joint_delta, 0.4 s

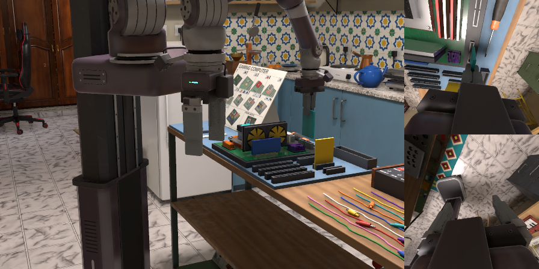R joints 39 0 54 100 0 27 -39, 291 -377 296, 0 0 -100, 0 -100 0, 94. L joints 62 59 20 67 0 33 72, 286 609 163, 0 0 -100, 73 69 0, 6. Torso joints 918. Base. Camera 608 -1157 512, -37 90 -24, 92 38 -1

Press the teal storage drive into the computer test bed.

R500499500501500500500500 L507502507504497482512495 B500500500
